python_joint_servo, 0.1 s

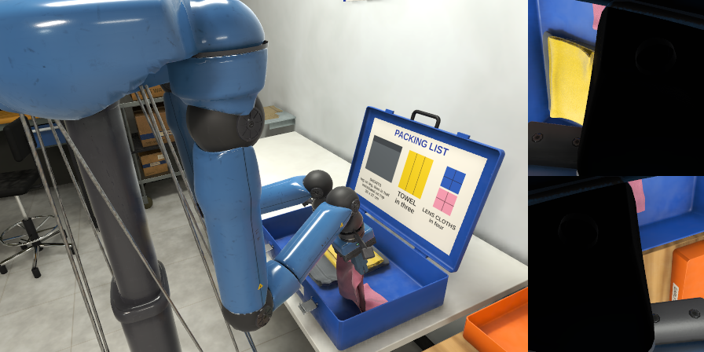R joints -24 -6 118 -6 -96 -71, 423 -88 204, 28 1 -96, 96 6 28, 2. L joints -36 -1 113 -10 -98 -54, 418 20 203, 28 1 -96, -96 -5 -28, 2. Torso joints 836. Base. Camera -39 -725 850, 29 86 -43, 93 -35 -7
right.servo_j([-0.420, -0.106, 2.055, -0.104, -1.684, -1.235])
right.gripper.move(0.002)
left.servo_j([-0.626, -0.022, 1.964, -0.181, -1.711, -0.936])
left.gripper.move(0.002)
torso.move(0.836)
base.move(0.000, 0.000, 0.000)

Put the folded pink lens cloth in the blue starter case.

right.servo_j([-0.427, -0.135, 2.048, -0.095, -1.674, -1.223])
right.gripper.move(0.004)
left.servo_j([-0.639, -0.040, 1.954, -0.163, -1.715, -0.917])
left.gripper.move(0.003)
